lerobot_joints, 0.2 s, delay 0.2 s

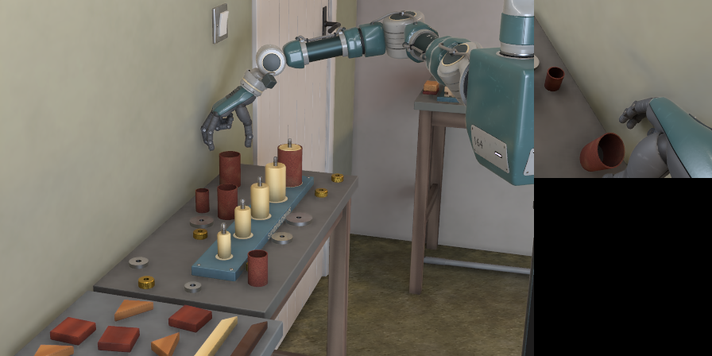R joints 50 96 -61 85 98 -43 -6, 465 -582 107, -1 0 -100, 99 -11 -1, 73, tips 14 3 124, 24 90 125, 6 90 125, -10 40 66, -22 40 59. Torso joints 666. Base. Camera 895 1414 752, -24 -91 -34, -97 25 0
{"j1.pos": 50.0, "j2.pos": 95.7, "j3.pos": -61.4, "j4.pos": 84.8, "j5.pos": 98.4, "j6.pos": -42.5, "j7.pos": -6.2, "grip.pos": 76, "thumb_x.pos": 14.4, "thumb_y.pos": 2.6, "thumb_z.pos": 124.2, "index_x.pos": 23.8, "index_y.pos": 90.4, "index_z.pos": 125.2, "middle_x.pos": 6.4, "middle_y.pos": 90.1, "middle_z.pos": 125.2, "ring_x.pos": -9.8, "ring_y.pos": 40.0, "ring_z.pos": 65.9, "little_x.pos": -21.8, "little_y.pos": 39.7, "little_z.pos": 58.8, "t1.pos": 666.4, "forward.pos": 0.0, "left.pos": 0.0, "turn_left.pos": 0.0}

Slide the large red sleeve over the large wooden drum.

{"j1.pos": 48.5, "j2.pos": 95.2, "j3.pos": -63.4, "j4.pos": 84.6, "j5.pos": 98.6, "j6.pos": -38.7, "j7.pos": -6.4, "grip.pos": 64, "thumb_x.pos": 15.4, "thumb_y.pos": 8.6, "thumb_z.pos": 124.2, "index_x.pos": 23.8, "index_y.pos": 84.4, "index_z.pos": 125.2, "middle_x.pos": 6.4, "middle_y.pos": 85.1, "middle_z.pos": 125.2, "ring_x.pos": -9.8, "ring_y.pos": 40.2, "ring_z.pos": 65.9, "little_x.pos": -20.8, "little_y.pos": 38.7, "little_z.pos": 59.8, "t1.pos": 666.4, "forward.pos": 0.1, "left.pos": 0.1, "turn_left.pos": 0.0}
